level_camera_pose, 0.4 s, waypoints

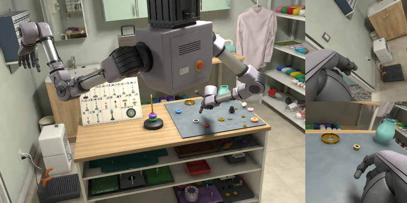R 267 823 1643, -35 93 14, 48 5 88, 37, tips 16 11 115, 24 82 117, 5 44 74, -11 40 66, -27 38 59. L -629 366 1350, 0 100 0, 63 0 -77, 96, tips 15 12 123, 26 -105 124, 5 -106 125, -16 -106 122, -40 -102 103. Base. Camera 901, -3 41 91, 100 8 0
R567706661465593514548505588037t500500500i500500500m500500500r500500500l500500500 L343592587500600500563500423096t500500500i500500500m500500500r500500500l500500500 B500500500

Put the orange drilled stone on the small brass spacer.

R594708660477593530584504553037t500499500m500500499l500500499
